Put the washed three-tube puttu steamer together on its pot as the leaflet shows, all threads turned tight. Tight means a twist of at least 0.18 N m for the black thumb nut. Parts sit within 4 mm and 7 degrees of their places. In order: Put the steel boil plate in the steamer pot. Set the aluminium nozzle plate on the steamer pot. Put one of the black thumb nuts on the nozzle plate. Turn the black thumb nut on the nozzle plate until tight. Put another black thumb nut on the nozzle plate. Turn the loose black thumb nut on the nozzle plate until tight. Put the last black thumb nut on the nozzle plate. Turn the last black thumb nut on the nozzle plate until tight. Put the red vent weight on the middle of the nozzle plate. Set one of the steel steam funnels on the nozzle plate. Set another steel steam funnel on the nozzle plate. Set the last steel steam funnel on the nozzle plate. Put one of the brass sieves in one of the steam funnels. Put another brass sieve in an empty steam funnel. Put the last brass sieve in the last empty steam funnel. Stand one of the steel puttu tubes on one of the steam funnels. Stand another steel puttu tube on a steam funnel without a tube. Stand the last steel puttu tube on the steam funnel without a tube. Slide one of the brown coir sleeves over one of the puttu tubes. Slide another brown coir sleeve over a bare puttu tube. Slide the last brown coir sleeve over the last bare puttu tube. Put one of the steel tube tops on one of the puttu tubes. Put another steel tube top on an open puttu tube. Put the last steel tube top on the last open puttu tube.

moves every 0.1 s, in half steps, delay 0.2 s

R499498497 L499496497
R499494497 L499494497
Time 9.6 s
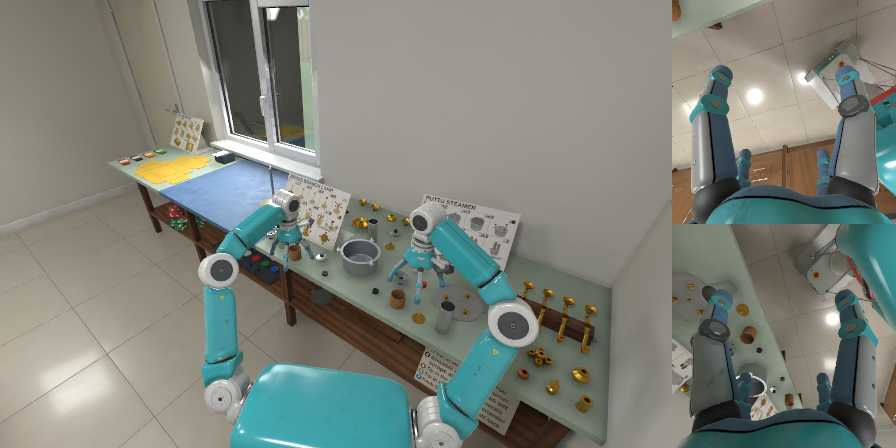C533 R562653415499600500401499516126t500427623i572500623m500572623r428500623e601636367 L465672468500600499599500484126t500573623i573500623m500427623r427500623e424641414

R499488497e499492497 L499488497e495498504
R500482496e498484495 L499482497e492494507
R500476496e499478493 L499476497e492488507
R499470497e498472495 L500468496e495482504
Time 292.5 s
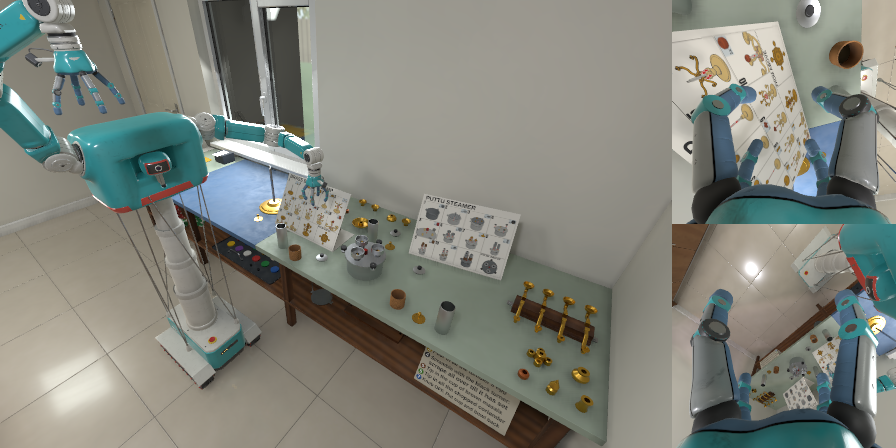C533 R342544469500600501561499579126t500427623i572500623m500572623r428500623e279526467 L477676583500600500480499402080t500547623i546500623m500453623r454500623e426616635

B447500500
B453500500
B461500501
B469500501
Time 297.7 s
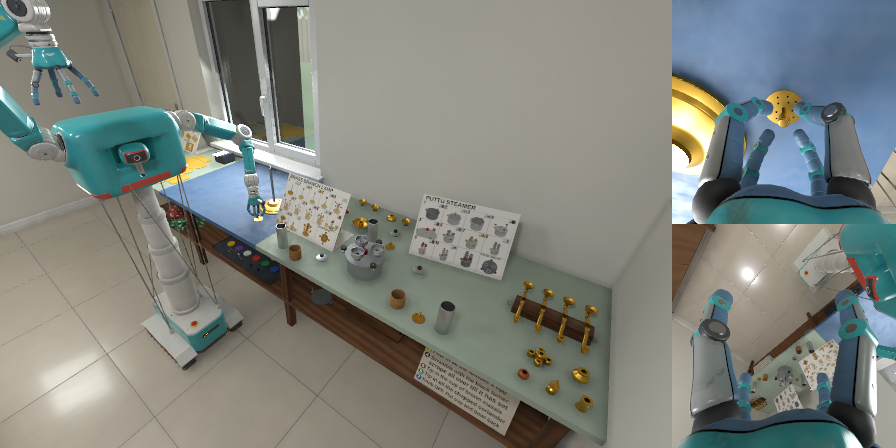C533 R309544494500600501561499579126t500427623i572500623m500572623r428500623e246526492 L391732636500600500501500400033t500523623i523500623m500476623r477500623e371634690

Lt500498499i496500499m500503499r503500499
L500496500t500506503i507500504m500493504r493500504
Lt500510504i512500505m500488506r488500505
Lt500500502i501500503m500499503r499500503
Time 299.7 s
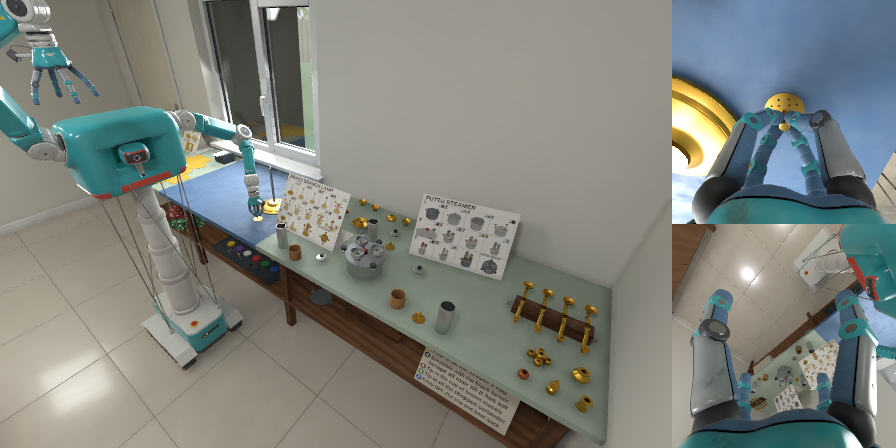C533 R309544494500600501561499579126t500427623i572500623m500572623r428500623e246526492 L391732636500600500501500400006t500510622i509500623m500491623r490500623e371634690

hold
hold
hold
L499492502
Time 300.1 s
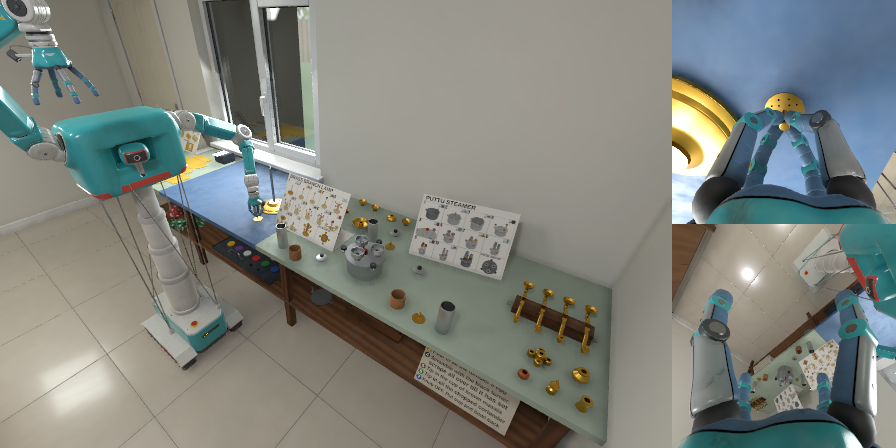C533 R309544494500600501561499579126t500427623i572500623m500572623r428500623e246526492 L391732636500600500501500400006t500510622i509500623m500491623r490500623e371634690

L499476502
L500456500
L498430499
L500408500
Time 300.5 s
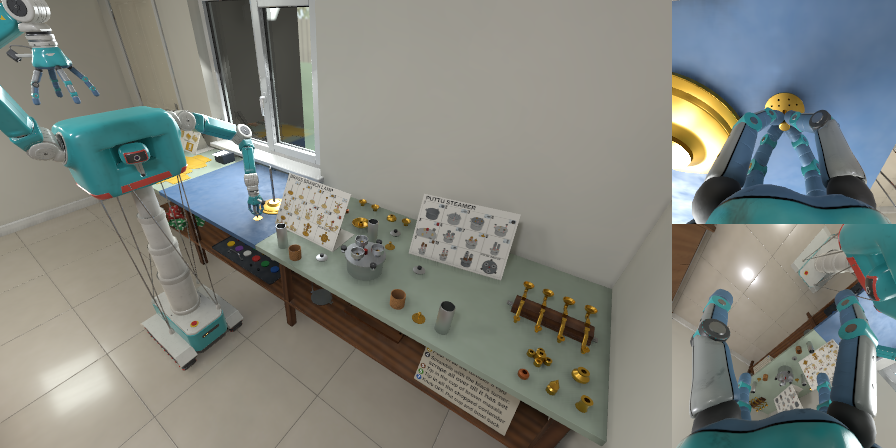C533 R309544494500600501561499579126t500427623i572500623m500572623r428500623e246526492 L391730636500600500501500400006t500510622i509500623m500491623r490500623e371632691

L500388500
L498382499
L498392499
L500410500
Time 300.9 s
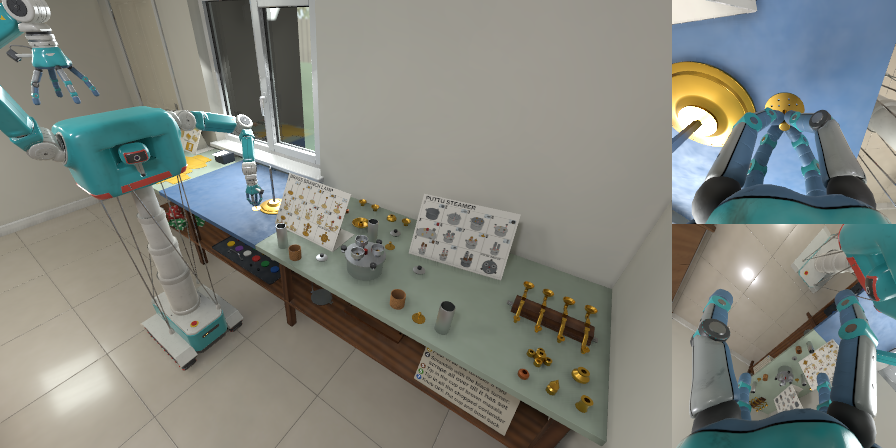C533 R309544494500600501561499579126t500427623i572500623m500572623r428500623e246526492 L391711636500600500501500400006t500510622i509500623m500491623r490500623e373619695

L500436500
L500462500
L500482500
hold
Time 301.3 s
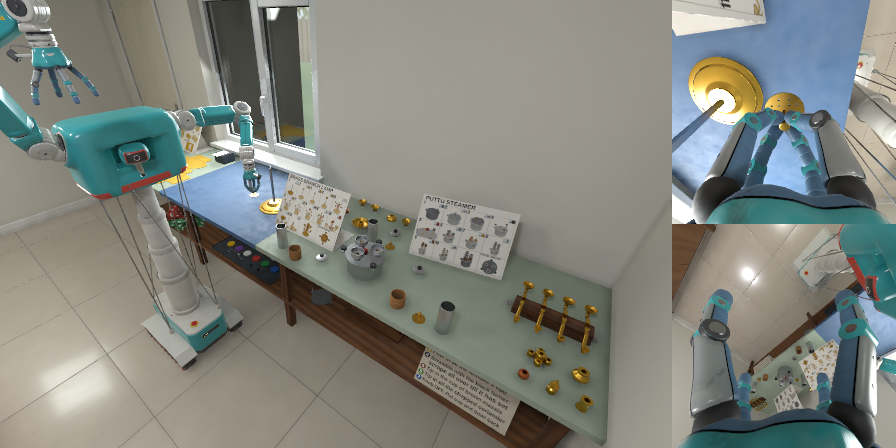C533 R309544494500600501561499579126t500427623i572500623m500572623r428500623e246526492 L391692636500600500501500400006t500510622i509500623m500491623r490500623e374604698

hold
hold
hold
hold
L499500502
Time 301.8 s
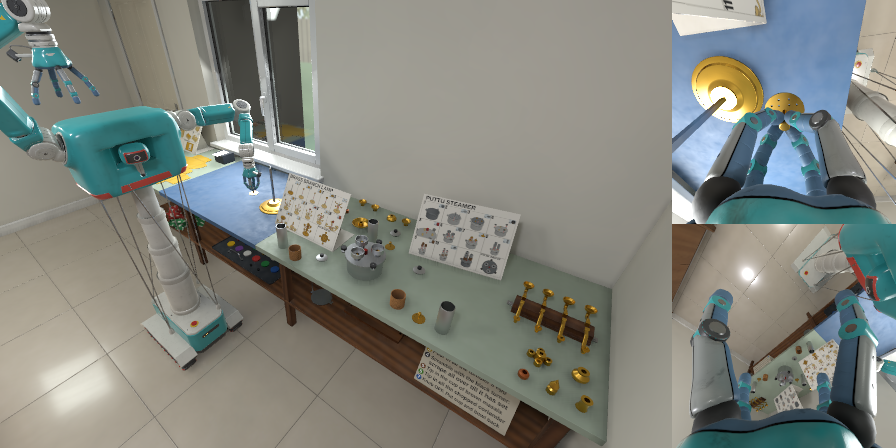C533 R309544494500600501561499579126t500427623i572500623m500572623r428500623e246526492 L391690636500600500501500400006t500510622i509500623m500491623r490500623e374602698

hold
L499498502
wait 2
B501500499
B505500499
L499498502i466500470m499534469r536500468 B511500499
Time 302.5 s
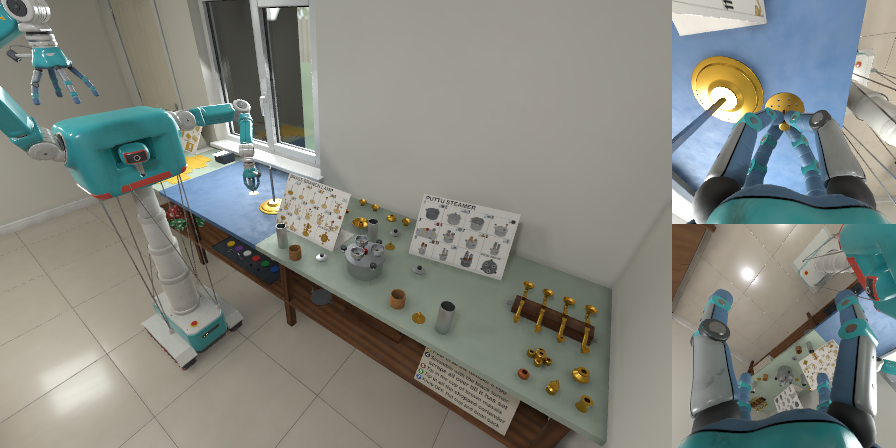C533 R309544494500600501561499579126t500427623i572500623m500572623r428500623e246526492 L391690636500600500501500400006t500510622i509500623m500491623r490500623e374602698

B517500499
B523500499
B529500499
B535500499
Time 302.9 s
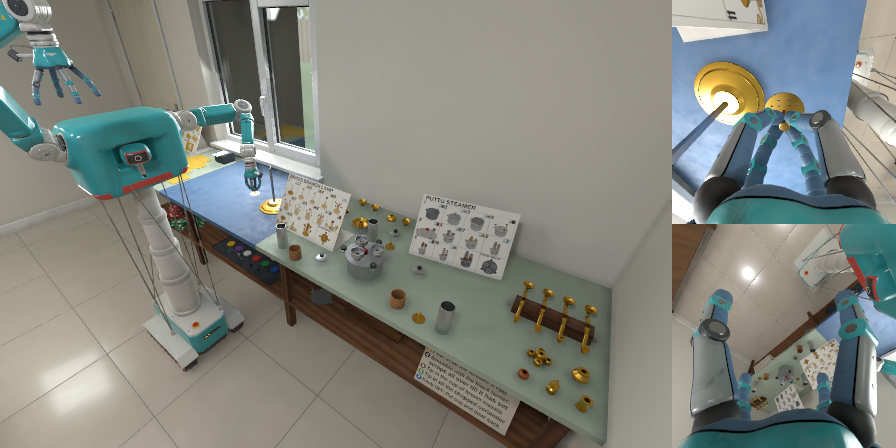C533 R312543492501600501561499579126t500427623i572500623m500572623r428500623e250526489 L394690634500600500501500400006t500510622i509500623m500491623r490500623e377602695

B541500499
B547500499
B551500499
B556500499
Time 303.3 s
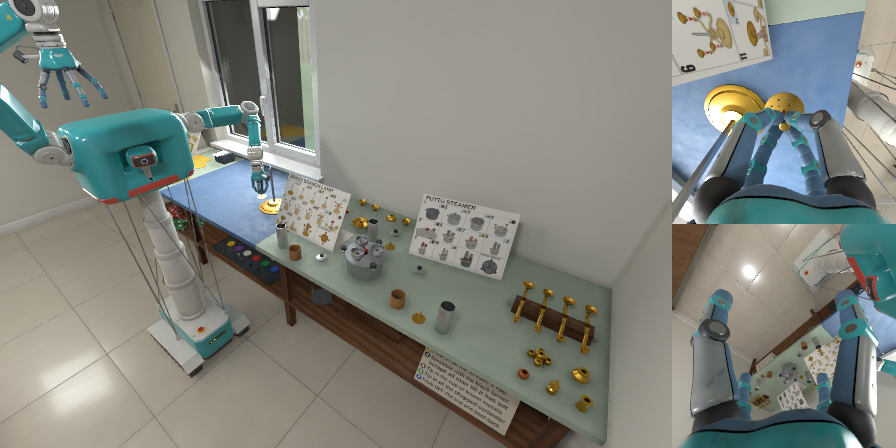C533 R324543482501600501561499579126t500427623i572500623m500572623r428500623e262526480 L406690624500600500501500400006t500510622i509500623m500491623r490500623e389602686

B560500499
B563500499
B566500499
B568500498
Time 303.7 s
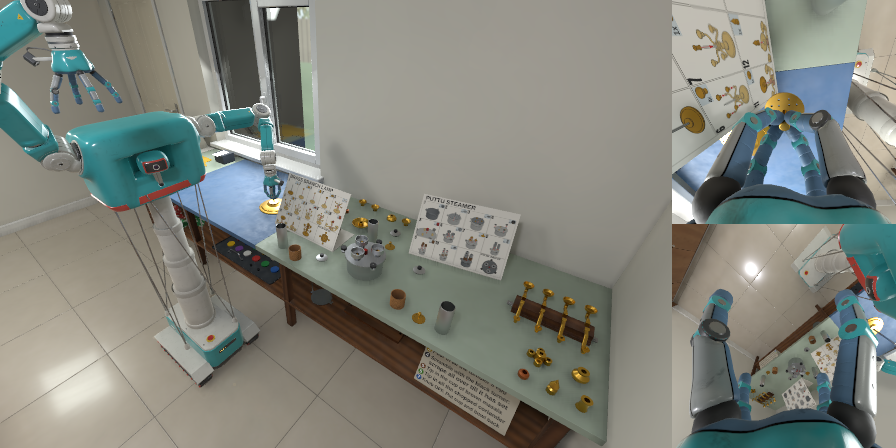C533 R344543467501600501561499579126t500427623i572500623m500572623r428500623e281526465 L426690609500600500501500400006t500510622i509500623m500491623r490500623e409602671

B570499498
B572499498
B572499501
B572499501
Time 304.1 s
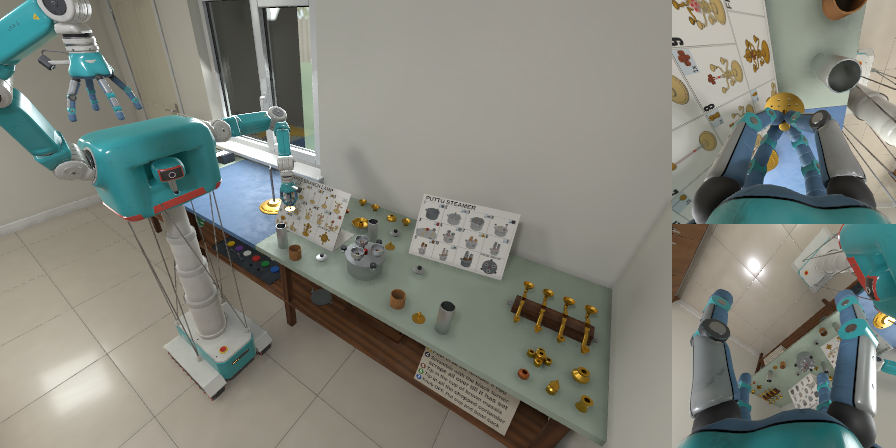C533 R367544448500600501561499579126t500427623i572500623m500572623r428500623e305526447 L450690590500600500500500400006t500510622i509500623m500491623r490500623e433602652

B572500501
B571500502
B569500502
B566500502
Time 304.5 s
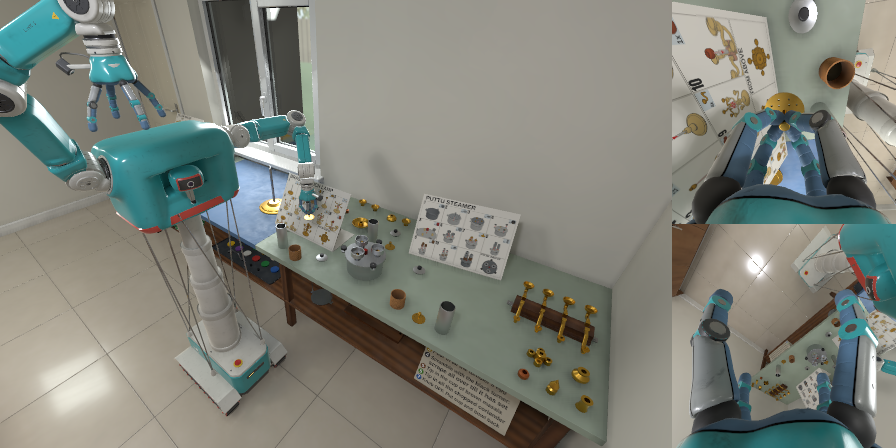C533 R392544429500600501562499579126t500427623i572500623m500572623r428500623e329526427 L475690570500600500500500400006t500510622i509500623m500491623r490500623e458602632

B563500501
B560500501
B556500501
B551500501
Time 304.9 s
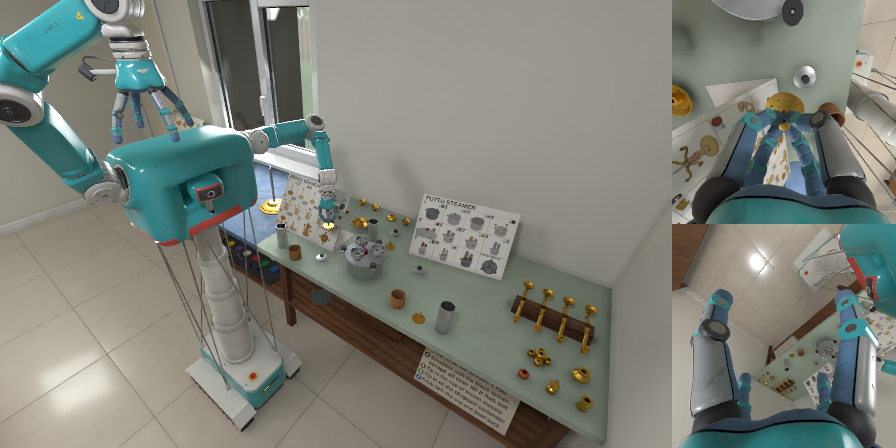C533 R415544410500600501562499579126t500427623i572500623m500572623r428500623e353526409 L498690552500600500500500400006t500510622i509500623m500491623r490500623e481602614

B547500501
B542500501
Li466500471m499534469 B536500501
Lm499534469 B530500501
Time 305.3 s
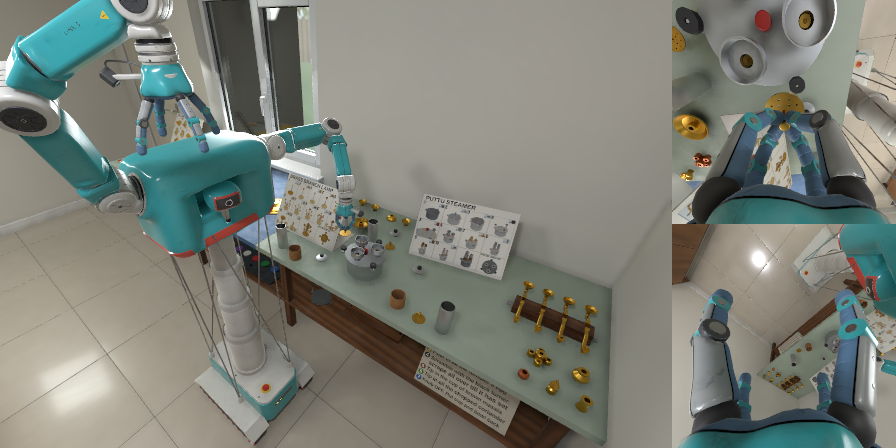C533 R434544396500600501562499579126t500427623i572500623m500572623r428500623e371526395 L516690538500600500500500400006t500510622i509500623m500491623r490500623e499602600

Lm499534469 B524500501
Lm499534469 B518500501
Lm499534469 B511500500
Lm499534469
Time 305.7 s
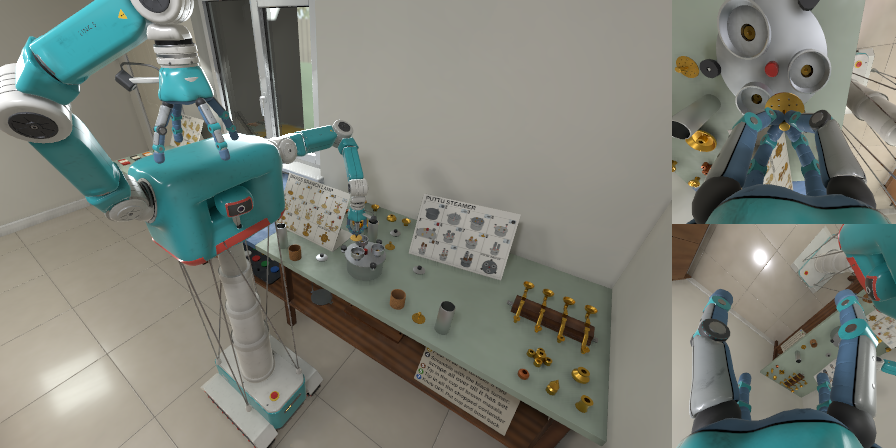C533 R445544388500600501562499579126t500427623i572500623m500572623r428500623e382526386 L527690529500600500500500400006t500510622i509500623m500491623r490500623e510602591

Lm499534469
L496496503m499534469
Lm499534469
Lm499534469
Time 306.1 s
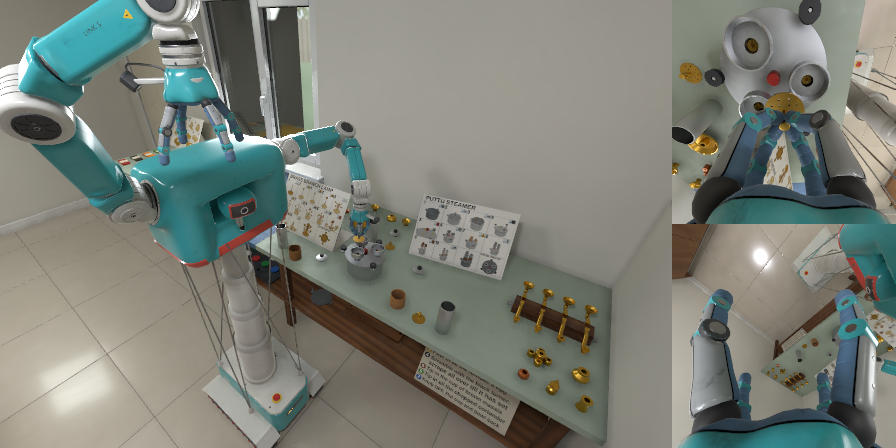C533 R446544386500600501561499579126t500427623i572500623m500572623r428500623e384526385 L529690528500600500500500400006t500510622i509500623m500491623r490500623e512602590

Lm499534469
Lm499534469
Lm499534469
Lm499534469
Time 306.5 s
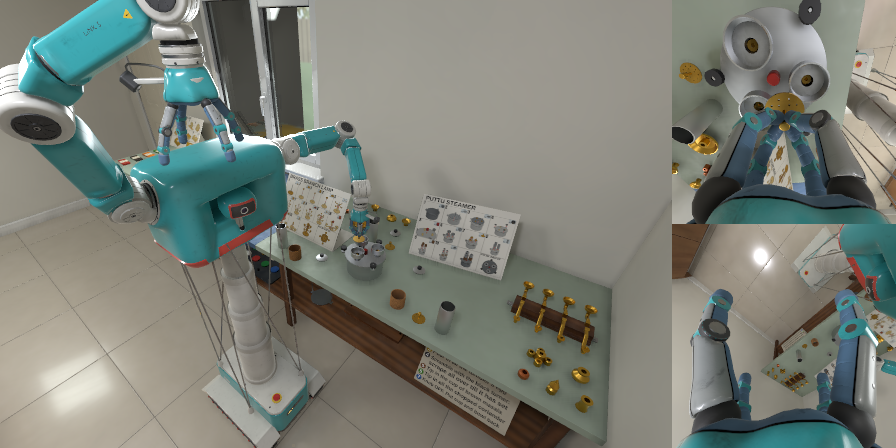C533 R447544386500600501561499579126t500427623i572500623m500572623r428500623e384526385 L529690528500600500500500400006t500510622i509500623m500491623r490500623e512602590

Lm499534469
L499498502m499534469
L499494511t499476482m498534469
L498490524t499476482m498534469
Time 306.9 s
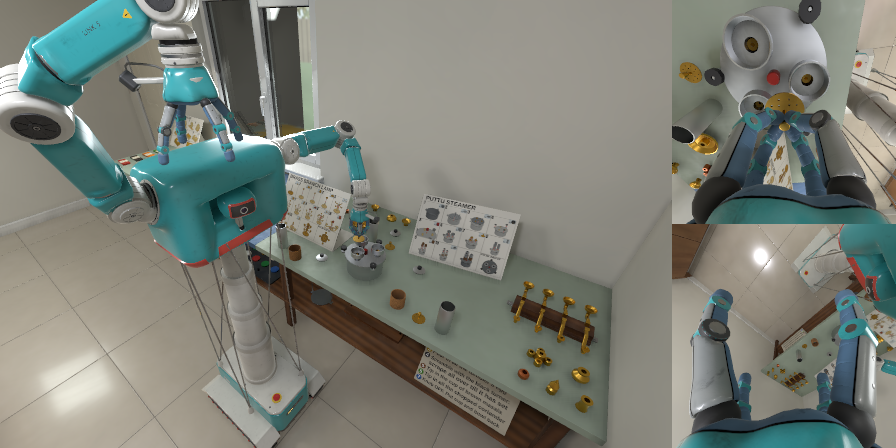C533 R446544386500600501561499579126t500427623i572500623m500572623r428500623e384526385 L529690528500600500500500400006t500510622i509500623m500491623r490500623e512602590

L500486543t499476482m498534469r536501467
L500486559t499476482m498534469
L498498558t499476482m498534469
L498512546t499476482m498534469
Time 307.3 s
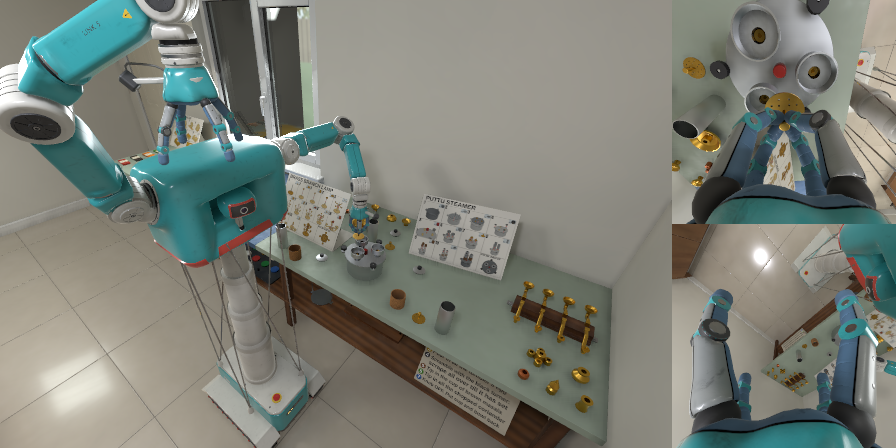C533 R446544386500600501561499579126t500427623i572500623m500572623r428500623e384526385 L529688533500600500501500400006t500510622i509500623m500491623r490500623e510596592

L500516530t499476482m498534469
L501514514t499476482m498534469
L498510504t499476482m498534469
Lt499476482m498534469
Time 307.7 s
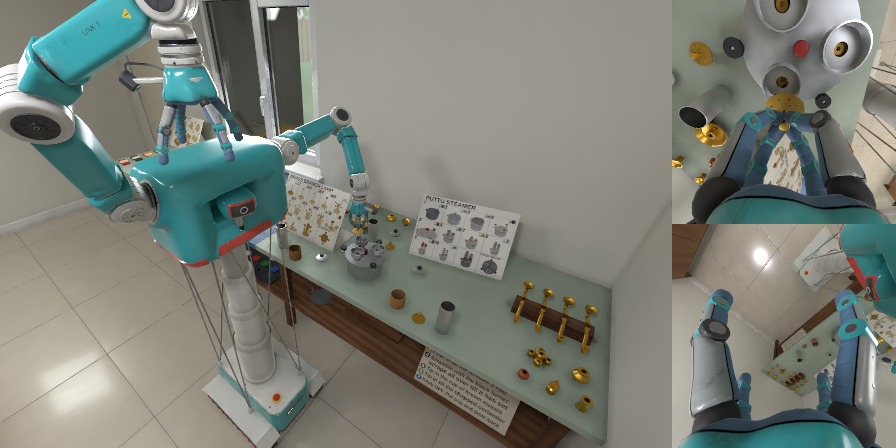C533 R446544386500600501561499579126t500427623i572500623m500572623r428500623e384526385 L529690543500600500501500400006t500510622i509500623m500491623r490500623e507589593

L500498500t499476482m498534469
Lt499476482m498534469
Lt499476482i466501472m498534469
Lt499476482i466501472m498534469
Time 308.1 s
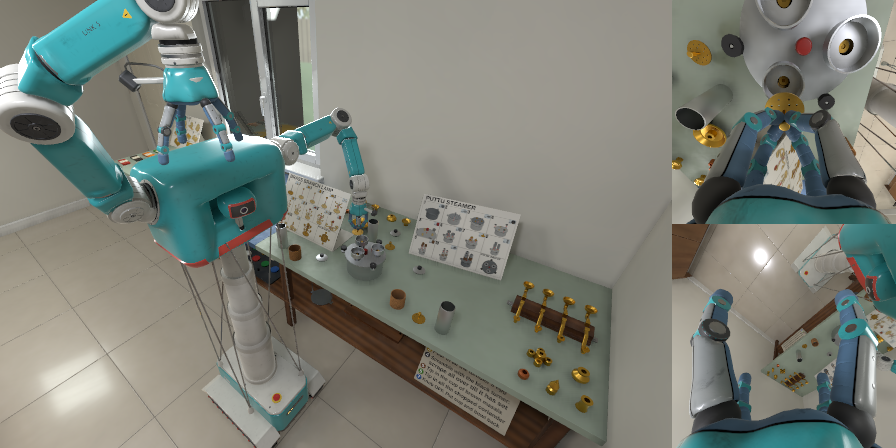C533 R446544386500600501561499579126t500427623i572500623m500572623r428500623e384526385 L529692544500600500501500400006t500510622i509500623m500491623r490500623e507590593

L500498500t499476482m498534469
L509500491t499476482i466501471m498534469
L519502481500498500500t499476482i466501471m498534469r536501468
L521506482t499476482i466501471m498534469r536501468
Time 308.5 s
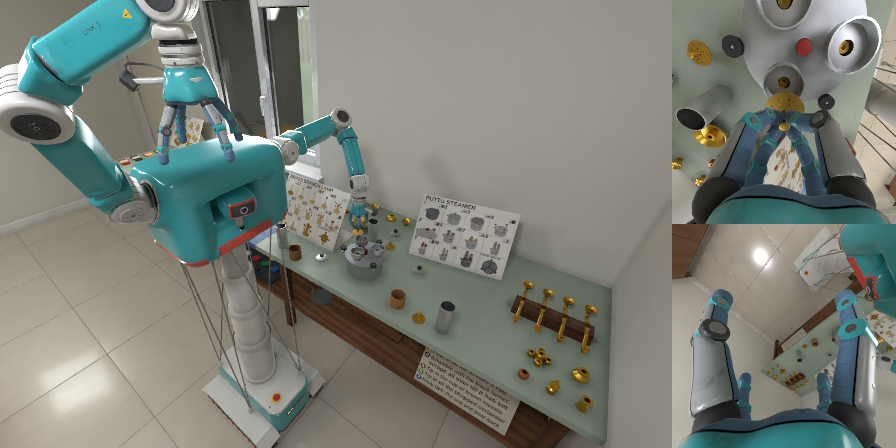C533 R446544386500600501561499579126t500427623i572500623m500572623r428500623e384526385 L529692544500600500501500400006t500510622i509500623m500491623r490500623e507590593

L516508488t499476482i466501471m498534469r536501468
L508510493t499476482i466501471m498534469r536501468
L502512496t499476482i466501471m498534469r536501468
L500512500t499476482i466501471m498534469r536501468
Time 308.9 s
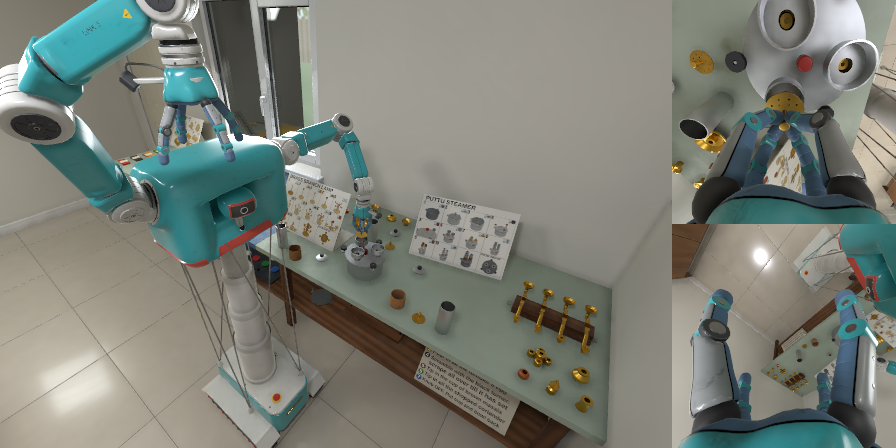C533 R447544386500600501561499579126t500427623i572500623m500572623r428500623e384526385 L533694540500600500501500400006t500510622i509500623m500491623r490500623e509596593

L499512502t499476482i466501471m498534469r536501468
L499514502t499476482i466501471m498534469r536501468
L497516501t499476482i466501471m498534469r536501468
L497510501t499476482i466501471m498534469r536501468
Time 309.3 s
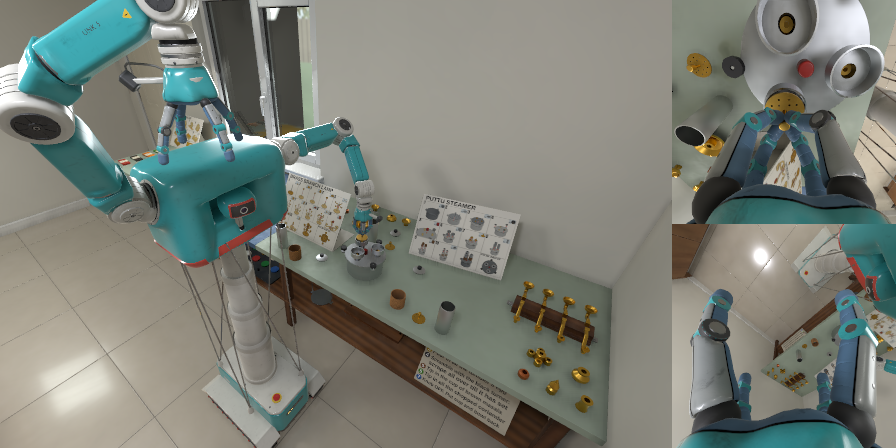C533 R446544386500600501561499579126t500427623i572500623m500572623r428500623e384526385 L534697540500600500501500400006t500510622i509500623m500491623r490500623e510599592

Lt499476482i466501471m498534469r536501468
Lt499476482i466501471m498534469r536501468
Lt499476482i466501471m498534469r536501468
L500498500t499476482i466501471m498534469r536501468
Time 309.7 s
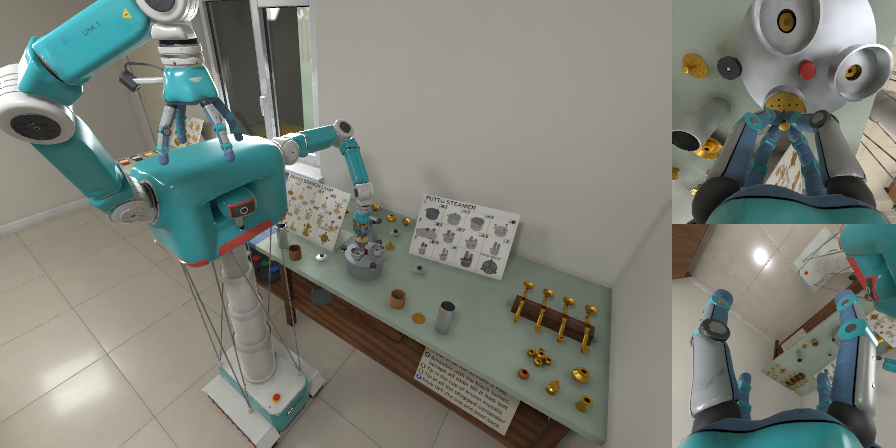C533 R446544386500600501561499579126t500427623i572500623m500572623r428500623e384526385 L534699540500600500501500400006t500510622i509500623m500491623r490500623e510602592

L500504500t499476482i466501471m498534469r536501468
L500510500t499476482i466501471m498534469r536501468
L499512502t499476482i466501471m498534469r536501468
L499512502t499476482i466501471m498534469r536501468
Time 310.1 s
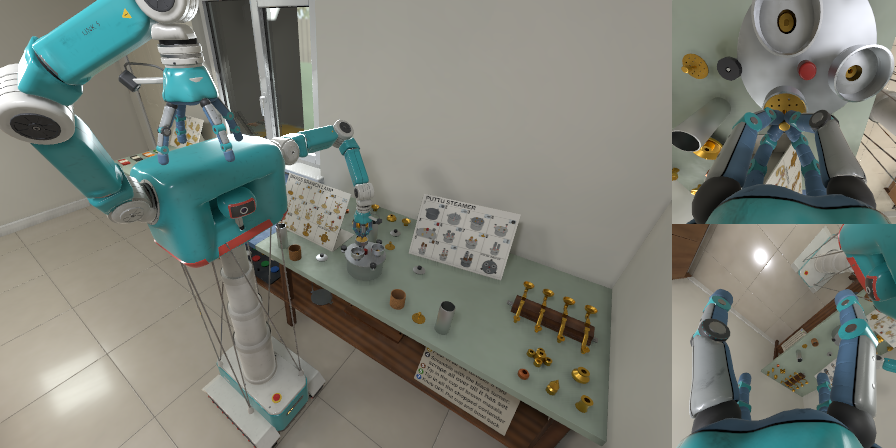C533 R446544386500600501561499579126t500427623i572500623m500572623r428500623e384526385 L534700539500600500501500400006t500510622i509500623m500491623r490500623e510602592

L499508502t499476482i466501471m498534469r536501468
Lt499476482i466501471m498534469r536501468
Lt499476482i466501471m498534469r536501468
Lt499476482i466501471m498534469r536501468
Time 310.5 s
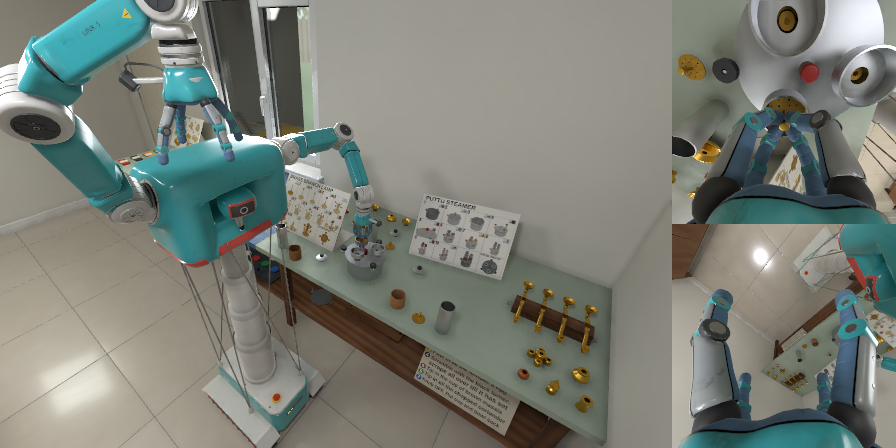C533 R446544386500600501561499579126t500427623i572500623m500572623r428500623e384526385 L534702539500600500501500400006t500510622i509500623m500491622r490500623e510605592

Lt499480486i471501478m498529476r531501475
Lt500492496i488500494m499513493r513500493
Lt500501500i501500500m500499500r499500500
Lt500502500i502500500m500498500r498500500
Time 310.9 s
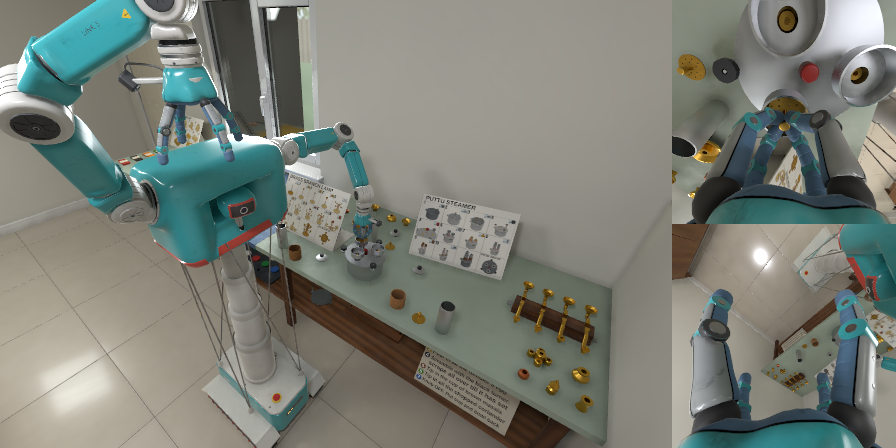C533 R446544386500600501561499579126t500427623i572500623m500572623r428500623e384526385 L534702540500600500501500400006t500510622i509500623m500491622r490500623e510605592

Lt500503500i503500500m500497500r497500500
Lt500504500i503500500m500497500r497500500
Lt500512500i513500500m500488500r488500500
Lm500488500
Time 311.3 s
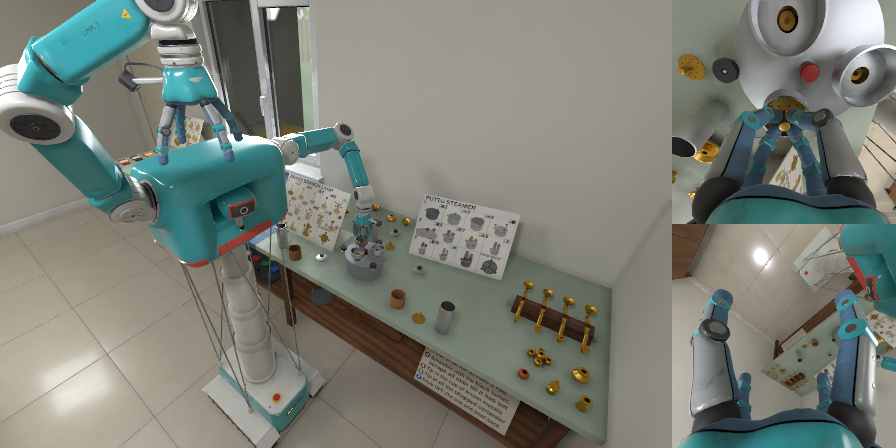C533 R446544386500600501561499579126t500427623i572500623m500572623r428500623e384526385 L534703540500600500501500400011t500513623i512500624m500488623r487500623e510605592

hold
hold
hold
hold
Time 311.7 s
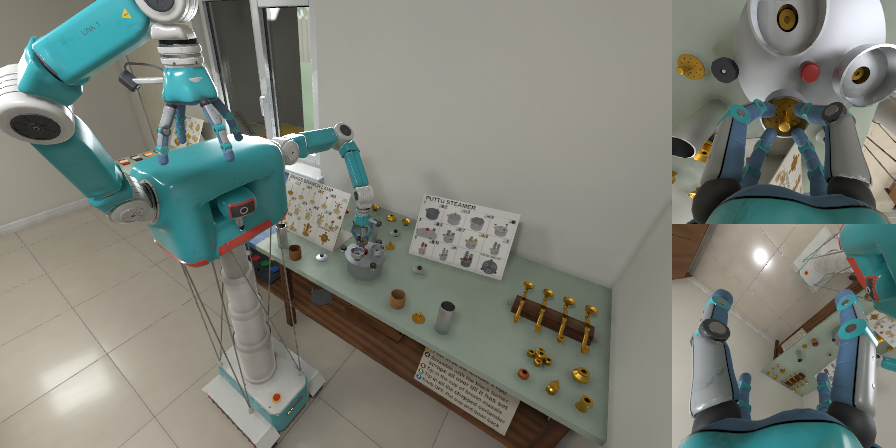C533 R446544386500600501562499579126t500427623i572500623m500572623r428500623e384526385 L534703540500600500501500400033t500524623i523500623m500477623r477500623e510605592

hold
hold
L499496502
L497486501
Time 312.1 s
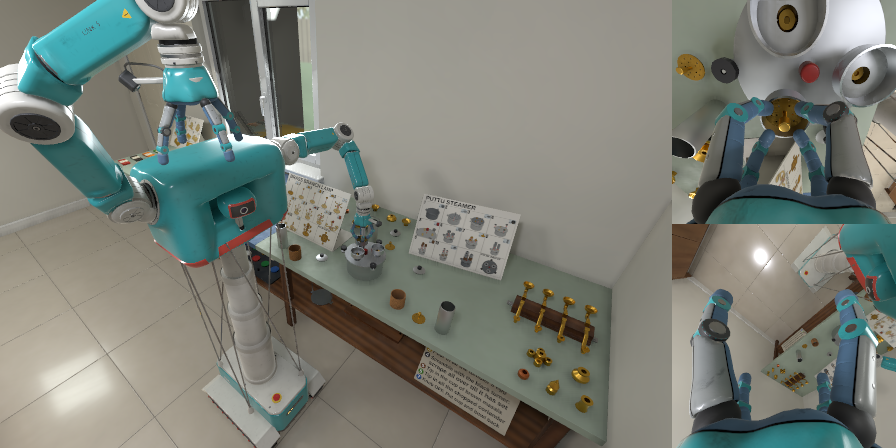C533 R446544386500600501561499579126t500427623i572500623m500572623r428500623e384526385 L534703540500600500501500400036t500525623i525500624m500475623r475500623e510605592

L499472502
L506464506
L518462512
L538472527
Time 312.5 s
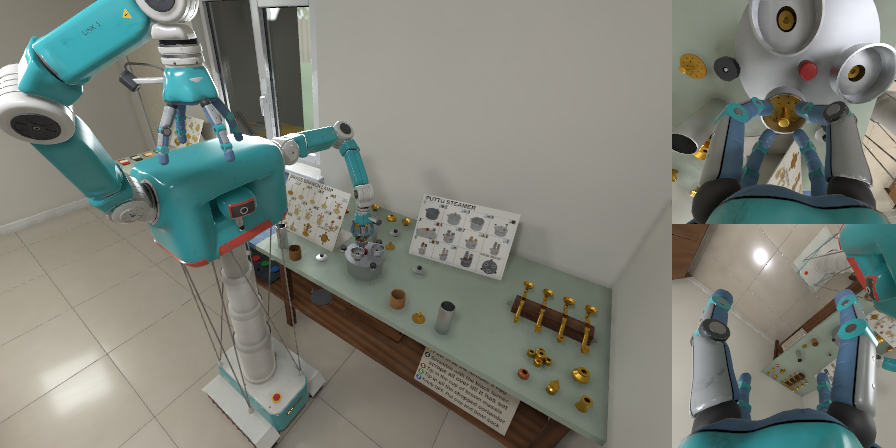C533 R446544386500600501561499579126t500427623i572500623m500572623r428500623e384526385 L534700540500600500501500400036t500525623i525500624m500475623r475500623e510602592

L557490542
L574508556
L586518564
L587522567
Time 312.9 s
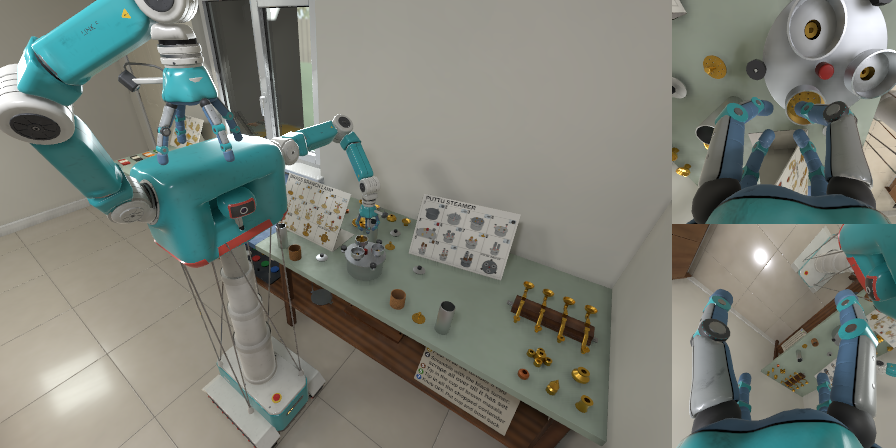C533 R446544386500600501562499579126t500427623i572500623m500572623r428500623e384526385 L542695545500600500501500400036t500525623i525500624m500475623r475500623e509597592

L583524565
L573528555501500498500
L560534546
L545546535
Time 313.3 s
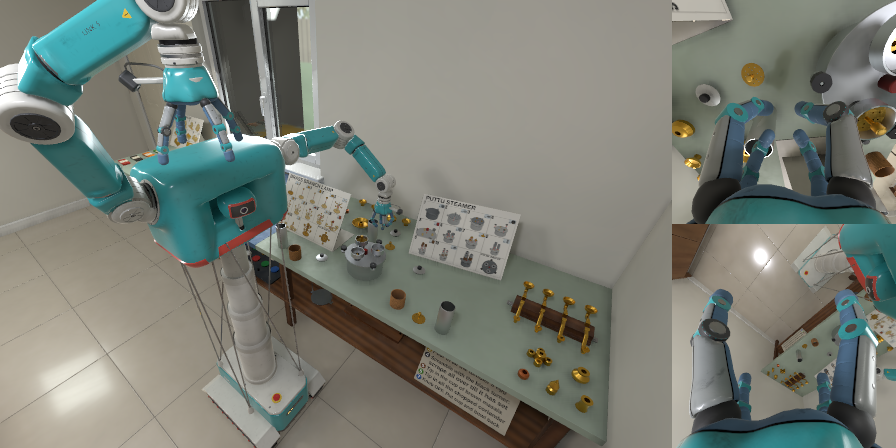C533 R446544386500600501562499579126t500427623i572500623m500572623r428500623e384526385 L561700559499600499501499400036t500525623i525500624m500475623r475500623e511604591

L533556527
L520558518
L509556509
L503542504
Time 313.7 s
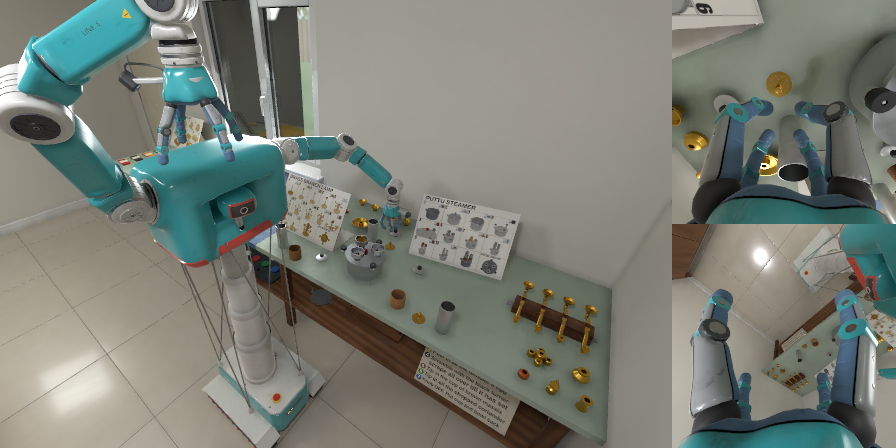C533 R446544386500600501562499579126t500427623i572500623m500572623r428500623e384526385 L572710567500600499501499400036t500525623i525500624m500475623r475500623e513617586

L499526502
L500512500
hold
hold
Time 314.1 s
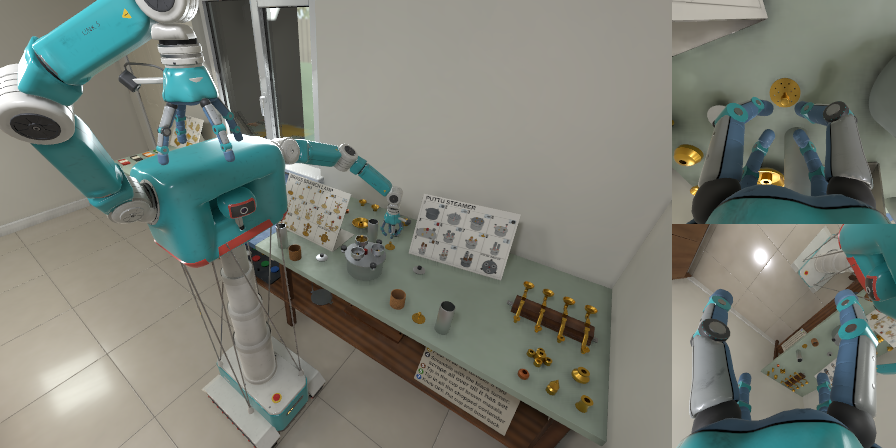C533 R446544386500600501562499579126t500427623i572500623m500572623r428500623e384526385 L573720568500600499501499400036t500525623i525500624m500475623r475500623e514626581

hold
L498506499502500501500i497500499m500501500r502500499
L499518497t500493497i488500495m500511496r512500495
L500530496t500497500i497500500m500503500r503500500
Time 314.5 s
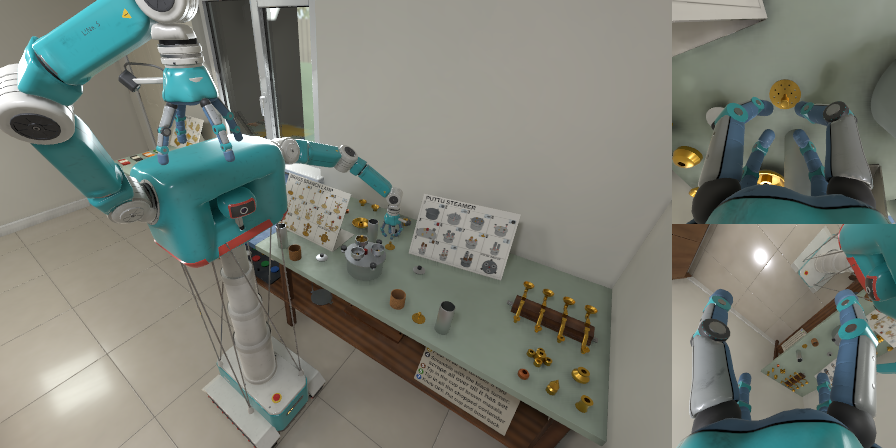C533 R446544386500600501562499579126t500427623i572500623m500572623r428500623e384526385 L573721568500600499501499400036t500525623i525500624m500475623r475500623e514626581

L501536498t500494498i490500497m500509497r509500497
L498538499t500487494i481500490m500519490r519500491
L498534499t500499500i498500499m500503499r502500499
L499520502t500505503i510500504m500492504r491500504
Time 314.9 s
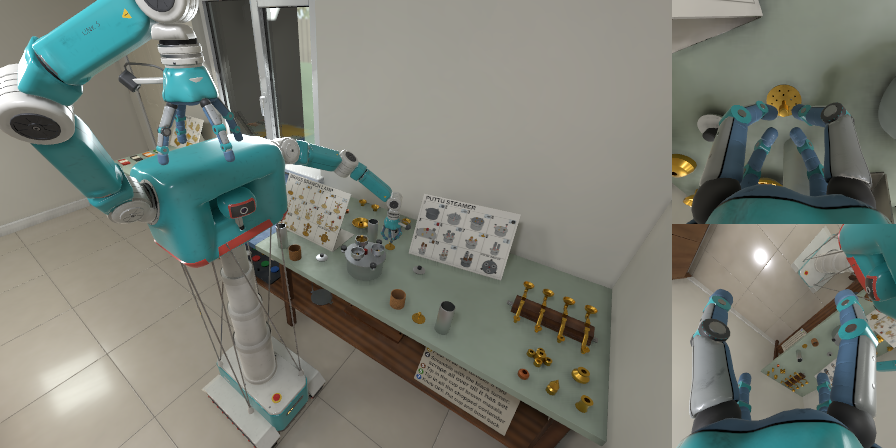C533 R446544386500600501562499579126t500427623i572500623m500572623r428500623e384526385 L573727567500600500501500400026t500520622i518500622m500481622r481500622e515632577

L497510501i518500508m500487506r486500506
Li521500510
Li524500511
Li528500512r499500501
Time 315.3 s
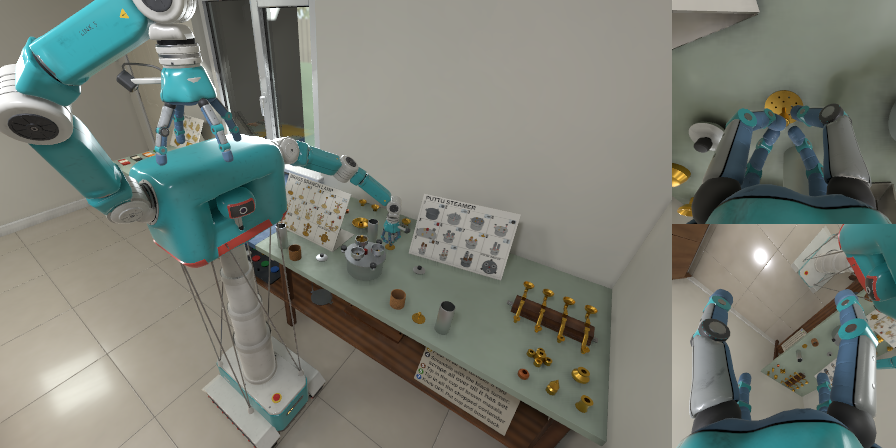C533 R446544386501600501562499579126t500427623i572500623m500572623r428500623e384526385 L573731567500600500501500400025t500520622i507500615m500482622r482500622e515635573

R504498502 Li531500512
Lt500496500i519500511m500503500r504500500
L499514502t500495500i510500508m500504500r506500499
L499520502t500495500i508500507
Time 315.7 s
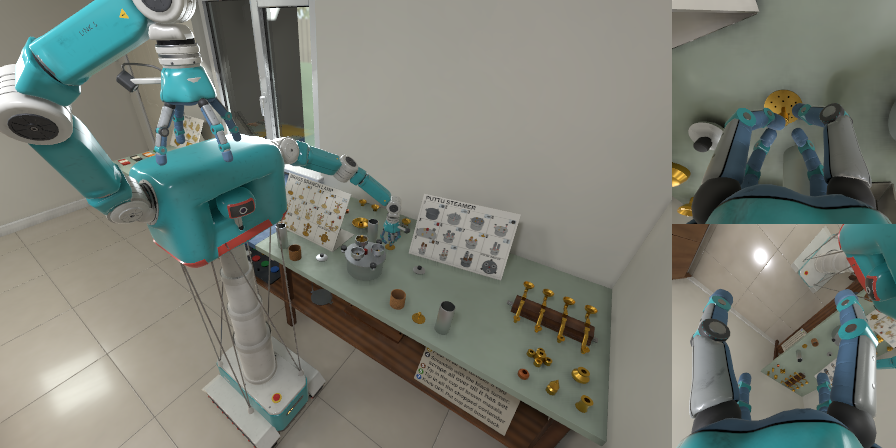C533 R446544386501600501562499579126t500427623i572500623m500572623r428500623e384526385 L573731567500600500501500400029t500521623i508500616m500479623r478500624e515635573

Lt500495500i508500508m500504500r505500500
Lt500495500i509500508m500504500r504500500
Lt500495500i510500509m500504500r504500500
Lt500495500i509500509m500504500r501500500
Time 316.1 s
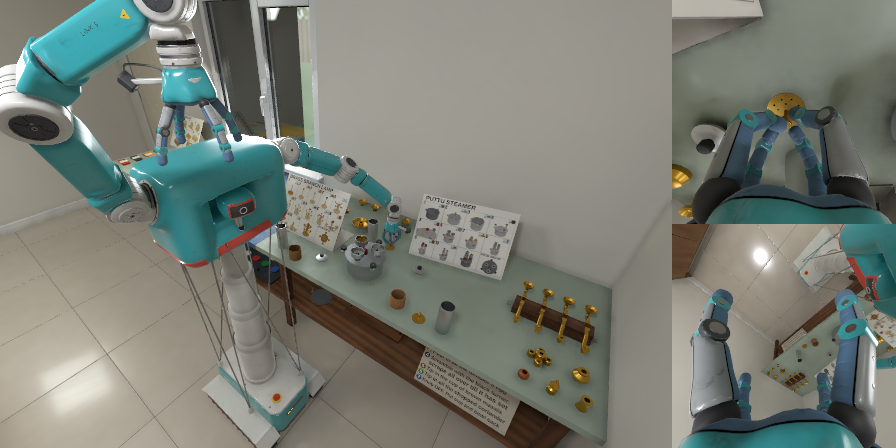C533 R446544386501600501562499579126t500427623i572500623m500572623r428500623e384526385 L574731567501600500501500400020t500516623i505500614m500482623r483500623e515636572

Lt500495500m500505500
Lt500501500
Lt500501499m500505500r500500499
L487514502i509500508m500505500
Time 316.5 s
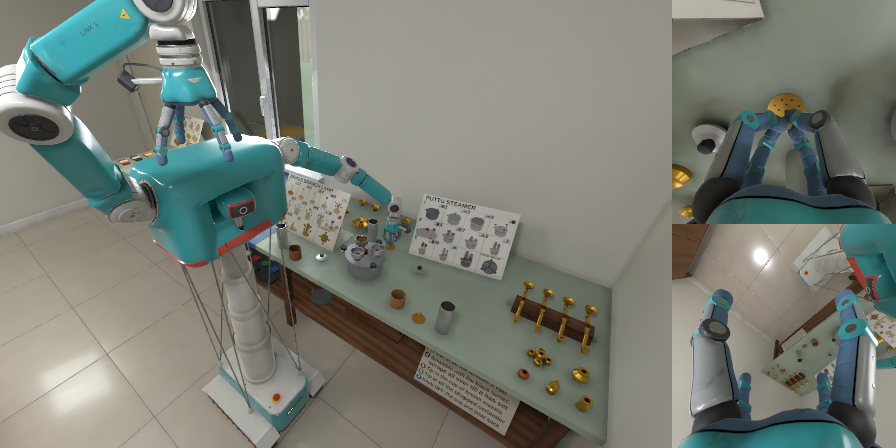C533 R446544386501600501562499579126t500427623i572500623m500572623r428500623e384526385 L575731567501600500501500400011t500511624i504500615m500487623r484500624e515636572

L487502502m500505500
L488486501i508500508m500500499
L490458497
L490428493i502500504
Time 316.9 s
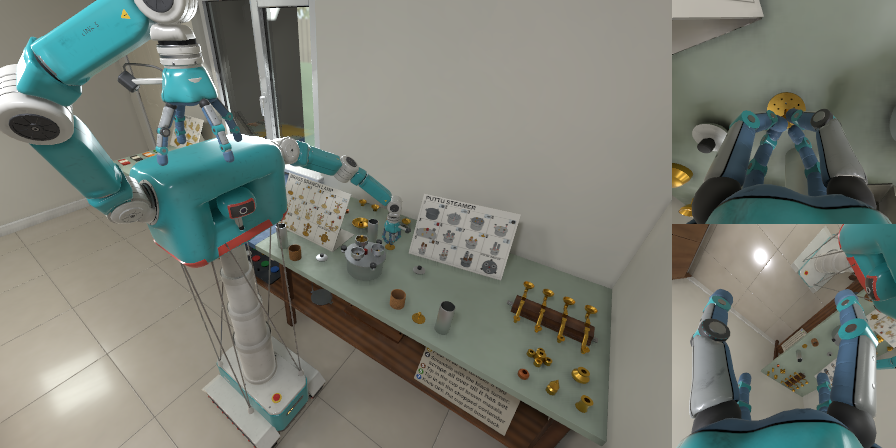C533 R446544386500600501562499579126t500427623i572500623m500572623r428500623e384526385 L574730567501600500501500400010t500513623i505500617m500490624r484500623e515635574

L484412487i497500501m500499500
L476414481i495500500
L470420470i494500499
L461424463i494500499
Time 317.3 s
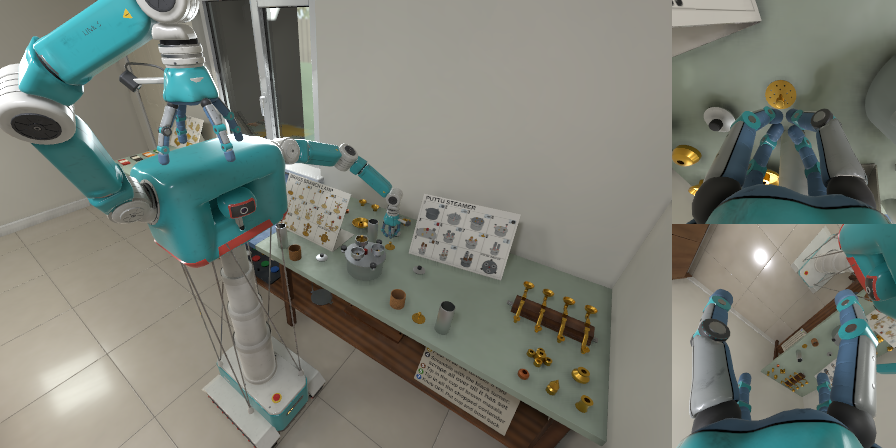C533 R446544386500600501561499579126t500427623i572500623m500572623r428500623e384526385 L571718566500600501501501400009t500512623i510500623m500490623r484500623e514623583

L450426453t500495498i492500496m500508496r507500497
L439428445t500485491i480500485m500522486r521500488
L429434434t500496501i498500501m500504501r503500501
L422442429497500501500i500500502r498500504
